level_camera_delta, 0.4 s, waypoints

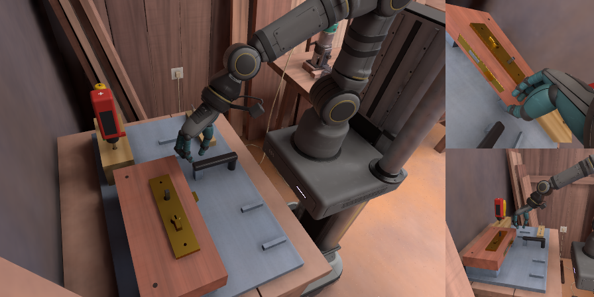R -29 436 432, -1 100 -1, -83 -1 -55, 16, tips 12 25 104, 20 54 106, 5 54 105. Base. Camera 1420, 5 69 72, 100 -7 0

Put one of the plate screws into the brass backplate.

R519538649501456500501t500500500i500500500m500500501 B500500500
